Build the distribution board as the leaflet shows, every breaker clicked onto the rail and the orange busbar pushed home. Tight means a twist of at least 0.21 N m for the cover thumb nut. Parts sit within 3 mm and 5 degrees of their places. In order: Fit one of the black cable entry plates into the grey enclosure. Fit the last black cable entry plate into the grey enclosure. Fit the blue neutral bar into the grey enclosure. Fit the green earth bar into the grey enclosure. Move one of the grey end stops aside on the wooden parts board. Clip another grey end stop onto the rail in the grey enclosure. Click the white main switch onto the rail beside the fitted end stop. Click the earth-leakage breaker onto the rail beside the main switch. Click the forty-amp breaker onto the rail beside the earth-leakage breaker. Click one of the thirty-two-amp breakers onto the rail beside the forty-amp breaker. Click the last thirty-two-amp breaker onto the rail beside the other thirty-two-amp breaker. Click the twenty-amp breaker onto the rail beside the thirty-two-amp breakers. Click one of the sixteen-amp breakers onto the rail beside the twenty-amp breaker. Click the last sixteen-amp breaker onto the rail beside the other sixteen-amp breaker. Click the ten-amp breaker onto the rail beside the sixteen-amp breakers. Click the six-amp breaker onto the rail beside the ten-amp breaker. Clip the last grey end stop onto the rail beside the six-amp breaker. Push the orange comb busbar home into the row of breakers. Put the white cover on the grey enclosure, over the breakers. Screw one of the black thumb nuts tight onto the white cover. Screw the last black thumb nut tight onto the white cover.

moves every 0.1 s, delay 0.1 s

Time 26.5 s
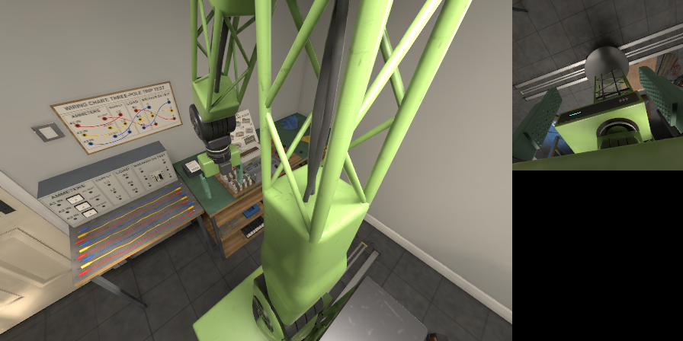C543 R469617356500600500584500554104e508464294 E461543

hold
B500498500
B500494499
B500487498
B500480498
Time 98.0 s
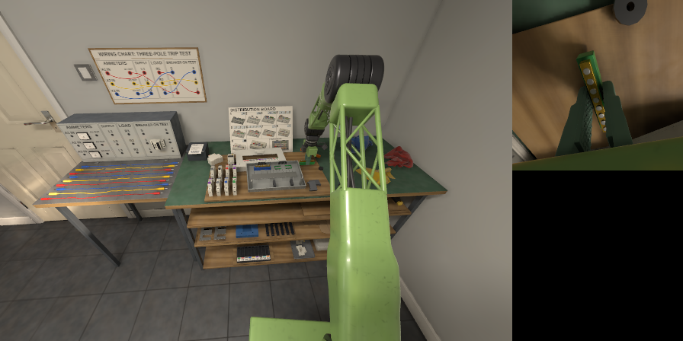C539 R573671479501600500508500400015e562532393 E503538

R500501499
hold
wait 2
R500500500
R500502500
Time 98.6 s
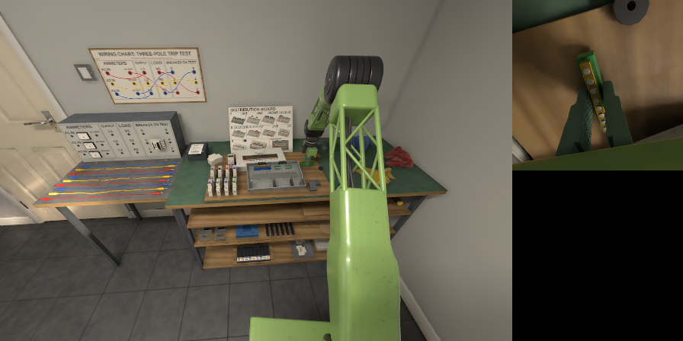C539 R573672479501600500508500400015e562532393 E503538

R499504500
R499504500
R500503500
hold
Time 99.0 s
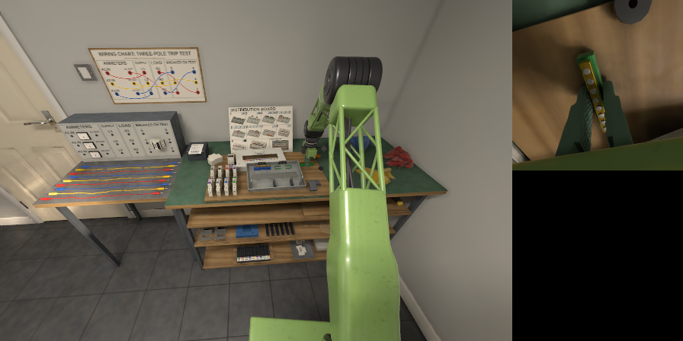C539 R572673479501600500508500400015e562533394 E503538

hold
R500500500
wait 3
R500500500500500500510
R500500500500500500506
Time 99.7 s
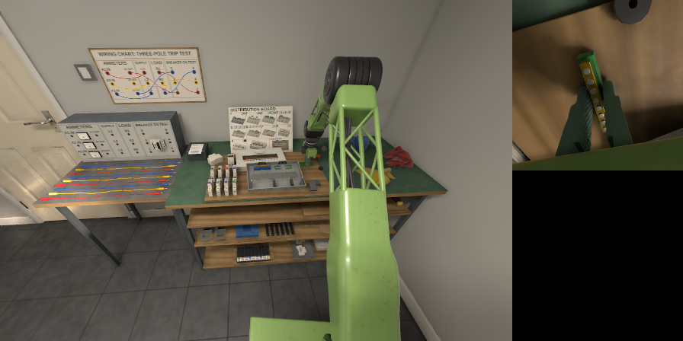C539 R572673479501600500508500400016e562533393 E503538

hold
hold
R500497500
R500489500
R497478500
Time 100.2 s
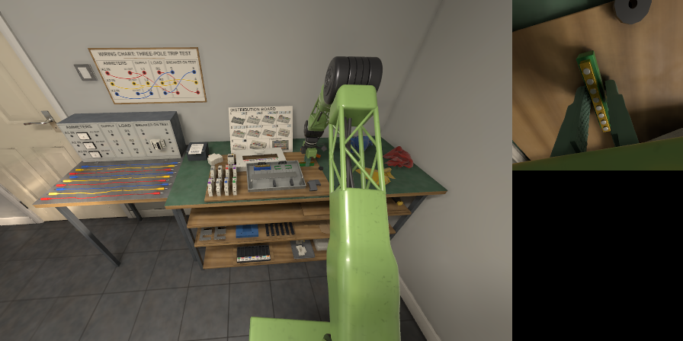C539 R572673479501600500508500400021e562533393 E503538

R492467499501500500500
R483463497502499500500
R470465493503499500500
R459473492504500500500
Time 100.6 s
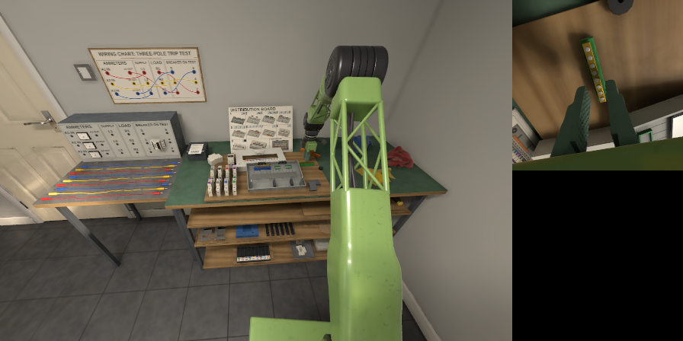C539 R567658478501600502508502400021e556522385 E503538

R453480491505500501500
R451486490506500501500
R450491490506499501500
R448495490505499501500
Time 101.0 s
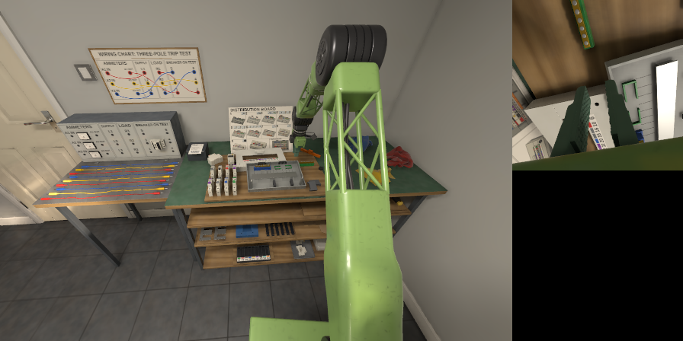C539 R549651474500600509508509401021e547515379 E503538

R449500490505500501500
R451504491505500501500
R459510492505499501500
R470517494504499501500
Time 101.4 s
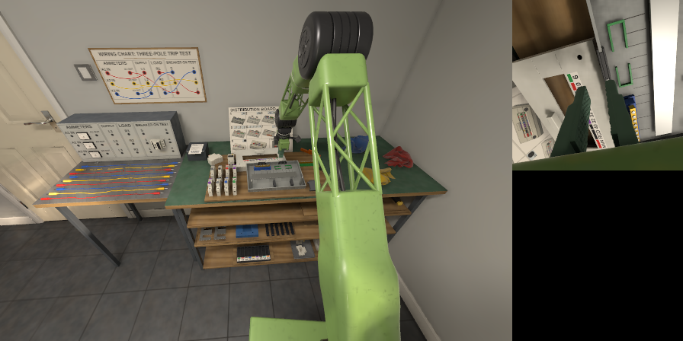C539 R525651470499598518509518402021e533511373 E503538

R484522496
R494523499
R499519501
R500512500
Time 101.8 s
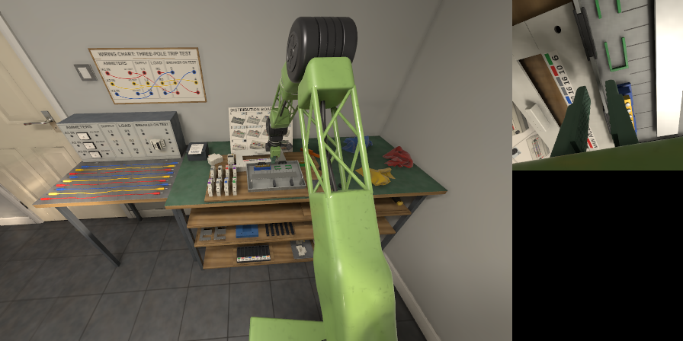C539 R519659468499598520510520403021e530514376 E503538

R500507500
R500504500
R500502500
hold
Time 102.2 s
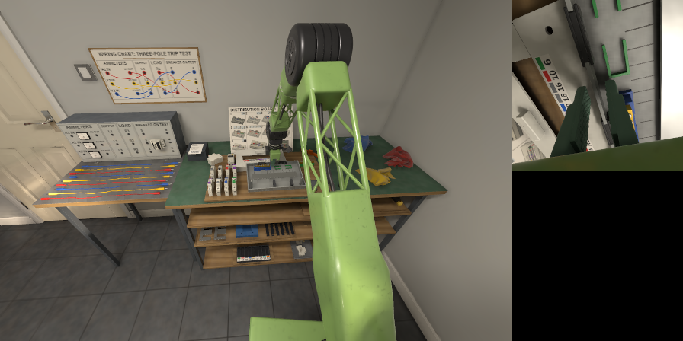C539 R519663469498598520510520403021e530515378 E503538

R500500500
hold
hold
R500500500500500500479
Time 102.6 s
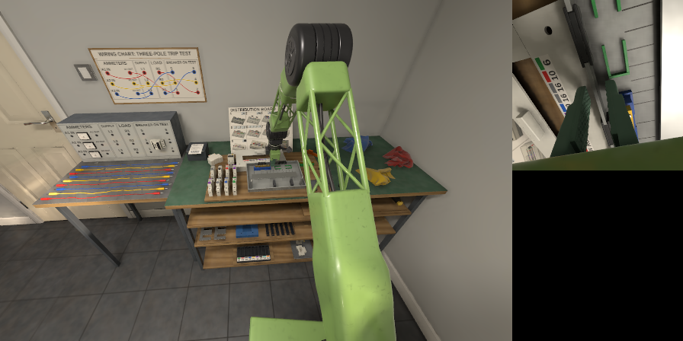C539 R519663469498598520510520403021e530516378 E503538

hold
hold
hold
hold
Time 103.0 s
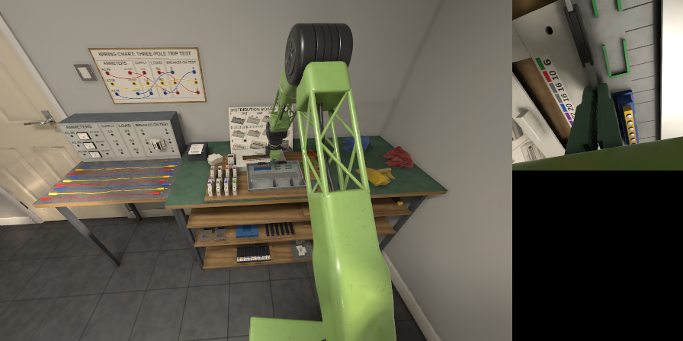C539 R519663469498598520509520403004e530516378 E503538

hold
hold
R498499497501500500500
R496498494502500500500
R494498490
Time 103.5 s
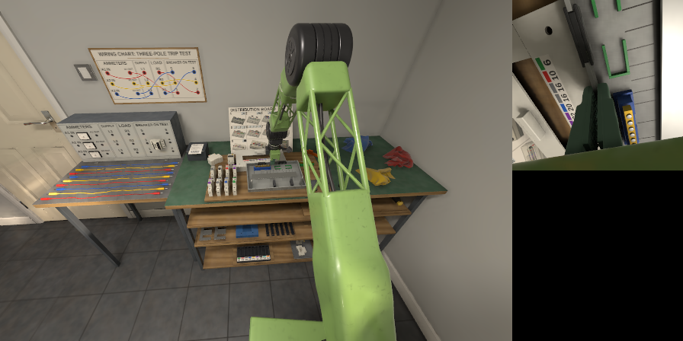C539 R519663468498598521509521403004e530515378 E503538

R492497488501502500500
R491497487
R490497487
R491499488499503500500
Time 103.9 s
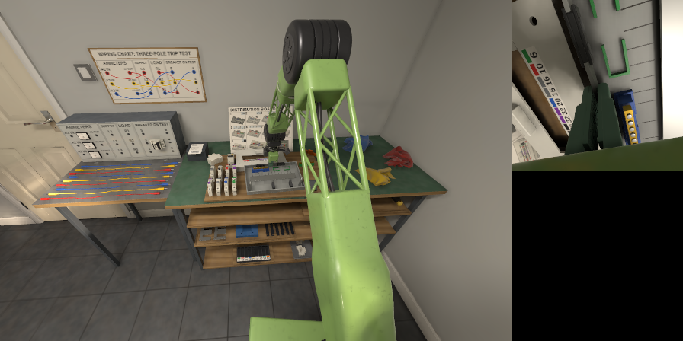C539 R515663464498598521510521403004e527513375 E503538

R492502490497503500500
R493504493496503500500
R495504495496503500500
R497504497496503500500
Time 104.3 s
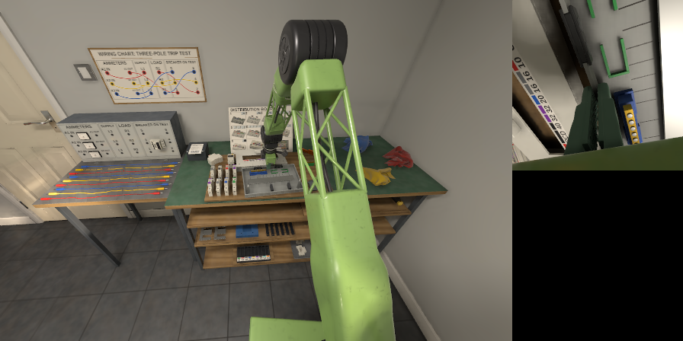C539 R513665461499599516510516402005e525514376 E503538

R498504498496502500500
R498504498496502500500
R498504498496502500500
R499505499496503500500
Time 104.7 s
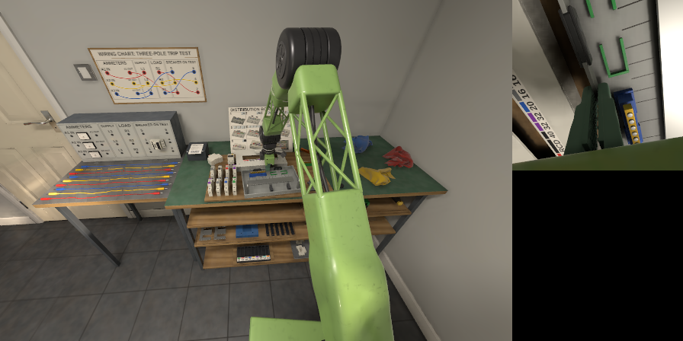C539 R512669460500600508510508401005e524519380 E503538

R499505499496503501500
R499503499497502501500
R500501499498502500500
R500501499498503500500
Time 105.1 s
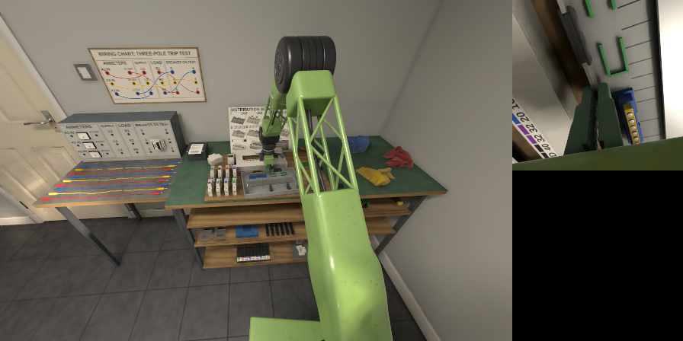C539 R512671460500600502510502400005e524522383 E503538

R500502500
hold
hold
R499502500500502500513
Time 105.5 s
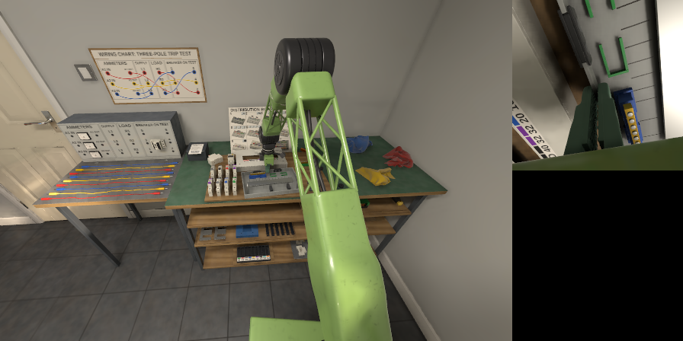C539 R512671460501600500509500400005e524522384 E503538

hold
R500502500
hold
R500497500
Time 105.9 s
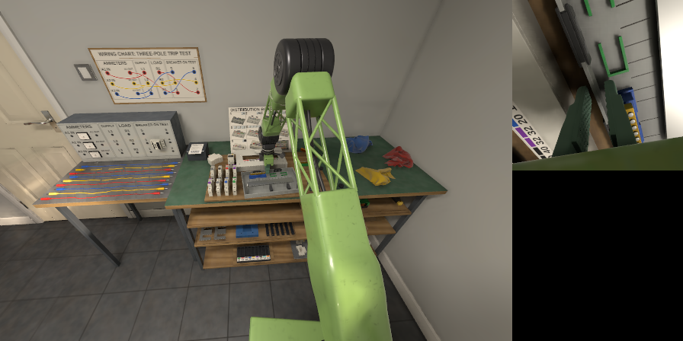C539 R512672460501600500508500400019e524522384 E503538

R500488500500499500500
R503479501500498500500
R511475504
R521475507
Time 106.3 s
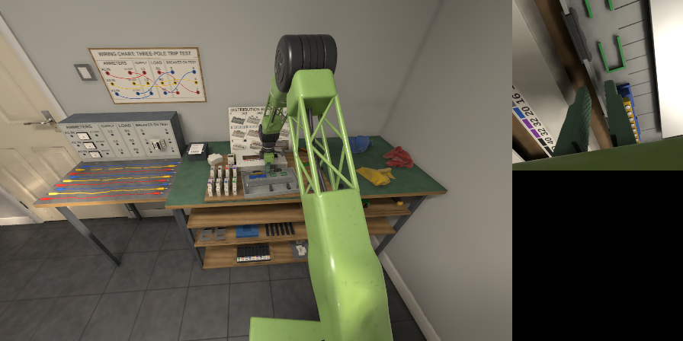C539 R512667460501600500509500400019e525520382 E503538

R534478510
R544482513500501500500
R548487515
R549491515
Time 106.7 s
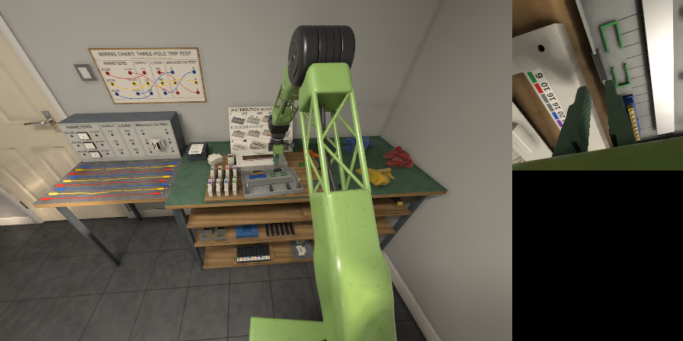C539 R526658464500600500509500400019e534516379 E503538

R550494516
R550496516500501500500
R549498516
R549502515
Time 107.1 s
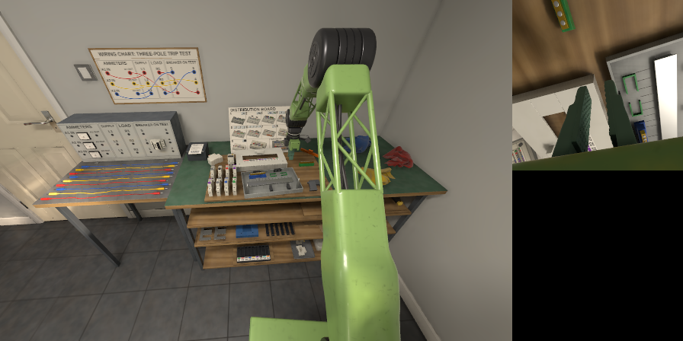C539 R550654472500600500508500400019e550519382 E503538

R547506515500501500500
R541510513
R531513509
R519515506
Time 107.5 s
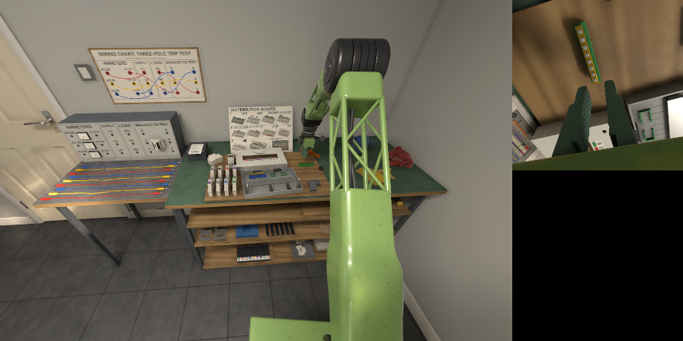C539 R567657477500600500507500400019e558523386 E503538

R509513503
R502509501
R499506500
R499504500
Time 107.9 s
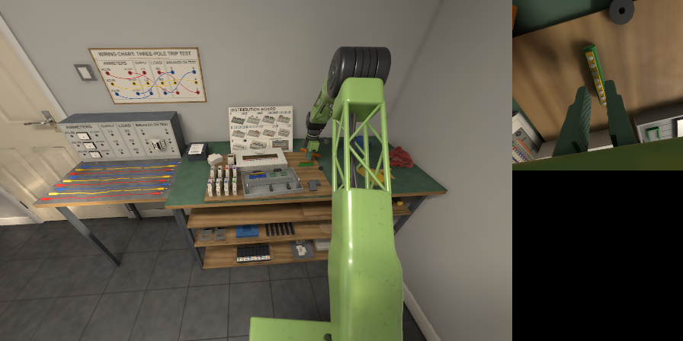C539 R573662479500600500507500400019e561527389 E503538

hold
hold
hold
R500500500500500500512
hold
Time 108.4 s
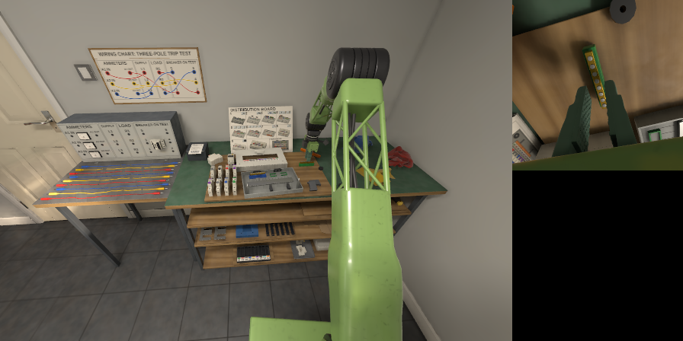C539 R572663479500600500507500400019e561527389 E503538

hold
hold
R500503500
R500511500
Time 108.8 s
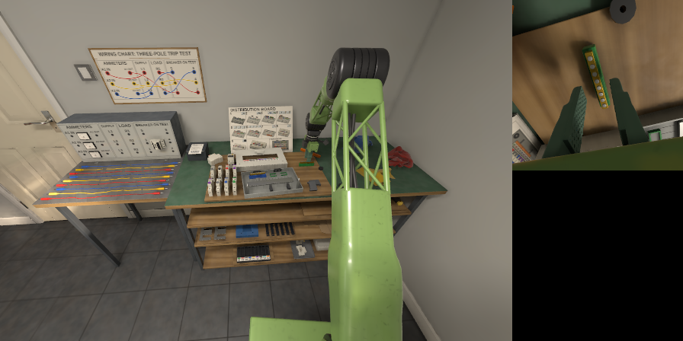C539 R572663479500600500507500400031e561528389 E503538

R500518500
R500520500
R500516499500499500500
R500512500
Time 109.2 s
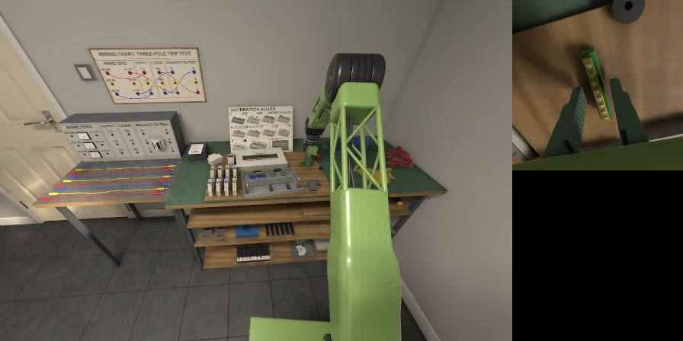C539 R572670479500600500507500400031e562531392 E503538

R500507500
hold
hold
hold
hold
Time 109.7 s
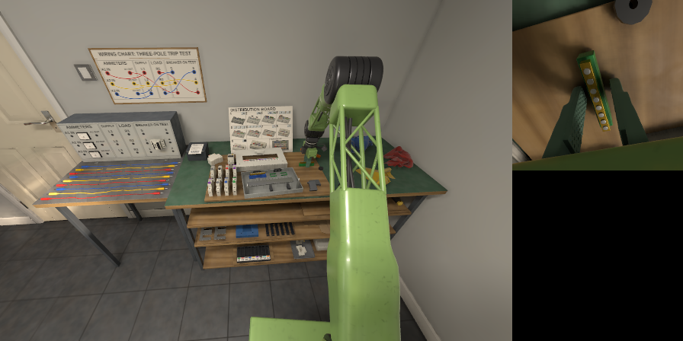C539 R572673479500600500508500400031e562533393 E503538

R500500500500500500469
hold
hold
hold
hold
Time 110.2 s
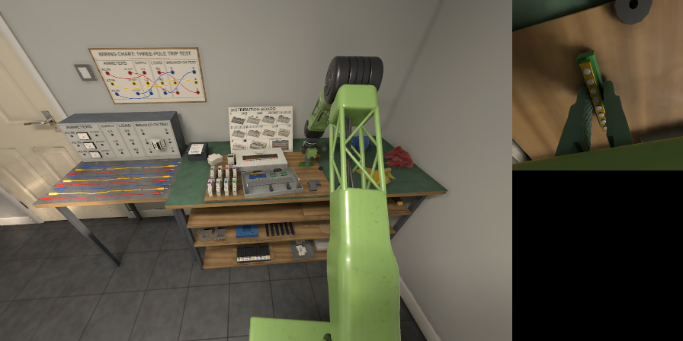C539 R572673479500600500508500400015e562533393 E503538

hold
R500497500
R500489500
R496481498
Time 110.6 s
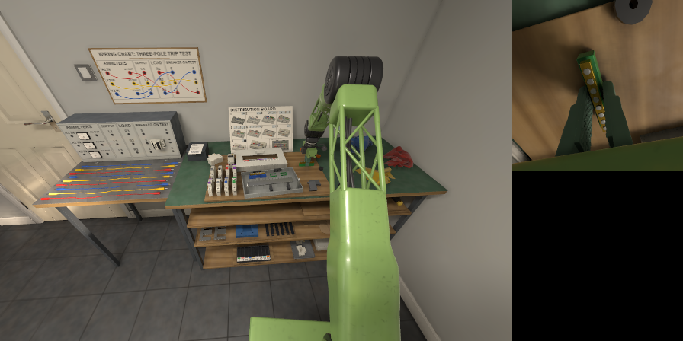C539 R572672479500600500508500400015e562531392 E503538

R487475493
R476475487500499500500
R466478482500498500500
R459486478499498500500
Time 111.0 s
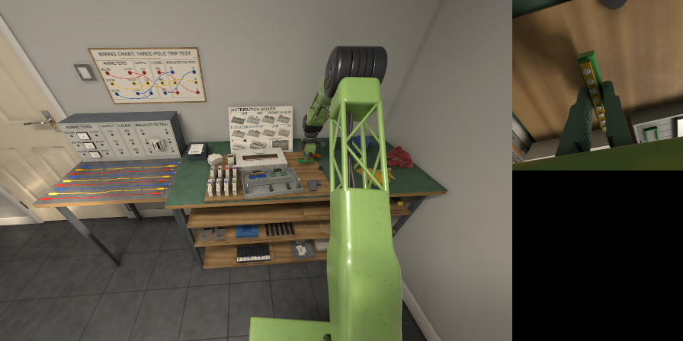C539 R567663476500600500508500400015e558525388 E503538

R456492477499498500500
R455496477500498500500
R456499477500498500500
R457504478499498500500
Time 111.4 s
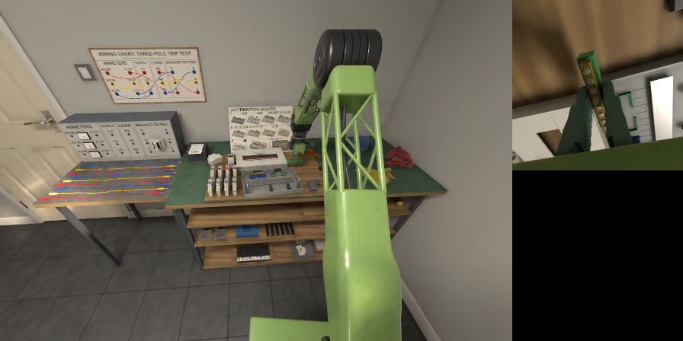C539 R548659466500600500512500401015e547517381 E503538

R460508479499498501500
R466512482500498501500
R477515487
R486516493500499500500
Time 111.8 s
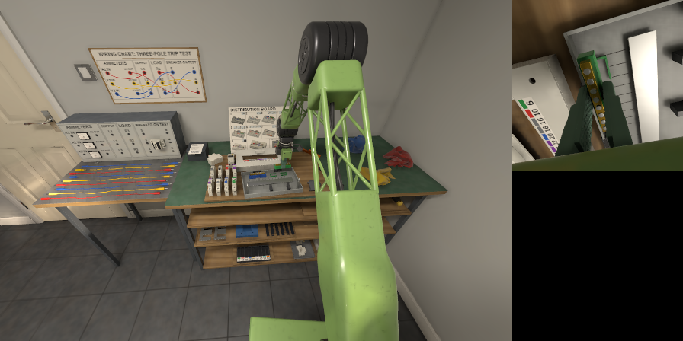C539 R530663457500600500515500401015e535515378 E503538

R494513497
R498508499
R500504500
R501503500
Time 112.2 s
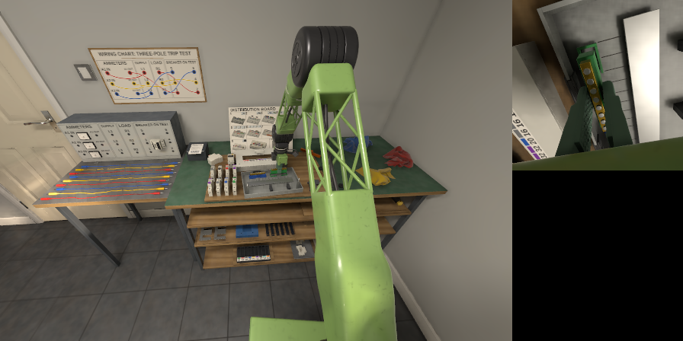C539 R527668455500600500515500401015e534517380 E503538

hold
R500500500
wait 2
R500500500
R500502500
